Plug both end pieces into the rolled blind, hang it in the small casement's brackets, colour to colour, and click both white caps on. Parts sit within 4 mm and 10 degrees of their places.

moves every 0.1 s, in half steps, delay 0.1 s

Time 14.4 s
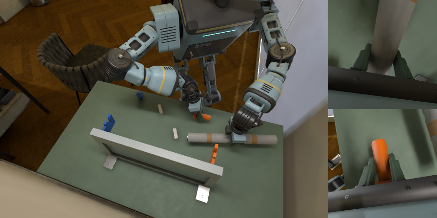C558 R538710364535588470487473405027e450627380 L567709334500600500494500400043e612641395

R480500478454450530500
R480500478456450533500
R480498476457452537500
R478498478458454539500e509496494
R478496478458454541500e505512497
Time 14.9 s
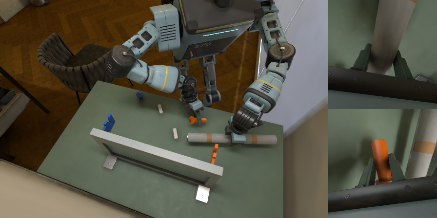C558 R533710358529582450535443426027e453622379 L567709334500600500494500400043e612641395

R478496478459454543500e503518497
R481496480460456547500e499520494
R481494480462458548500e507514494
R479496480463460550500e506516492
R479496480463462552500e512512491
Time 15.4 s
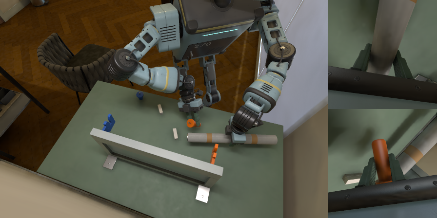C558 R527708352520569430585452477027e454627377 L567710334500600500494500400043e612642395

R479494482463464554500e509512494
R482492484469468551500e505518497
R482494486473474543500e502520500
R488498491481484531500e505508495
R493498496488490519500
